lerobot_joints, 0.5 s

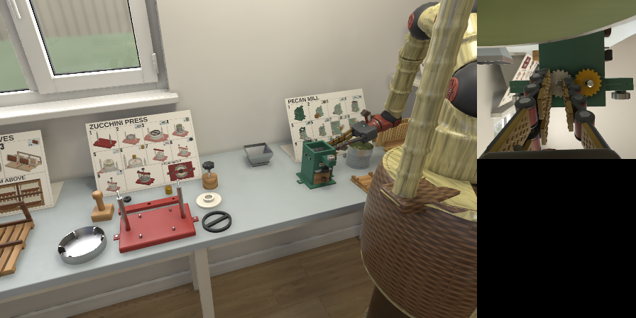R joints 24 56 27 79 58 80 14, 539 24 127, -7 95 -32, -100 -8 -1, 14. Torso joints 414. Base. Camera -458 631 690, 86 -17 -48, -22 -98 -4
{"j1.pos": 24.2, "j2.pos": 56.3, "j3.pos": 27.4, "j4.pos": 79.3, "j5.pos": 58.0, "j6.pos": 79.9, "j7.pos": 14.0, "grip.pos": 11, "t1.pos": 414.4, "forward.pos": 0.0, "left.pos": 0.0, "turn_left.pos": 0.0}

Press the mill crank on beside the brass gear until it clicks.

{"j1.pos": 25.8, "j2.pos": 50.2, "j3.pos": 27.5, "j4.pos": 81.6, "j5.pos": 52.8, "j6.pos": 75.4, "j7.pos": 8.8, "grip.pos": 28, "t1.pos": 414.5, "forward.pos": 0.0, "left.pos": 0.3, "turn_left.pos": 0.1}
